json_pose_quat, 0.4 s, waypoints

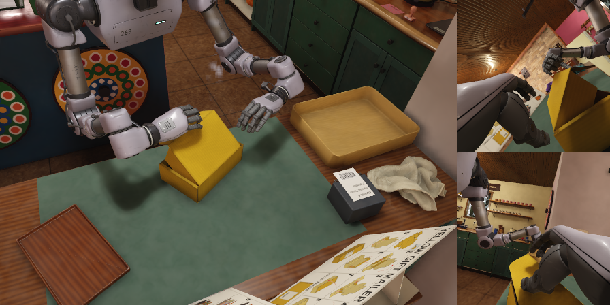R 344 -35 179, -31 71 -64, 32 71 63, 51, tips 14 13 125, 23 79 125, 5 79 125, -14 80 122, -35 80 110. L 456 129 142, 11 -67 -73, -14 72 -68, 76, tips 15 -1 124, 25 -92 126, 5 -92 125, -15 -92 122, -37 -91 108. Base. Camera 1038 -478 888, -51 47 -72, 63 77 5
{"right": {"position": [0.344, -0.035, 0.179], "rotation": [0.207, -0.089, -0.900, -0.372], "gripper": 0.051, "thumb": [0.014, 0.013, 0.125], "index": [0.023, 0.079, 0.125], "middle": [0.005, 0.079, 0.125], "ring": [-0.014, 0.080, 0.122], "little": [-0.035, 0.080, 0.110]}, "left": {"position": [0.456, 0.129, 0.142], "rotation": [0.027, -0.085, 0.927, -0.365], "gripper": 0.076, "thumb": [0.015, -0.001, 0.124], "index": [0.025, -0.092, 0.126], "middle": [0.005, -0.092, 0.125], "ring": [-0.015, -0.092, 0.122], "little": [-0.037, -0.091, 0.108]}, "base": [0.000, 0.000, 0.000]}

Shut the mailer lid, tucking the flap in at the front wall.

{"right": {"position": [0.343, -0.035, 0.179], "rotation": [0.207, -0.089, -0.900, -0.373], "gripper": 0.052, "thumb": [0.014, 0.012, 0.125], "index": [0.023, 0.080, 0.125], "middle": [0.005, 0.080, 0.125]}, "left": {"position": [0.494, 0.042, 0.118], "rotation": [0.014, -0.041, 0.933, -0.357], "thumb": [0.015, -0.002, 0.124], "index": [0.024, -0.092, 0.126], "little": [-0.038, -0.091, 0.108]}}
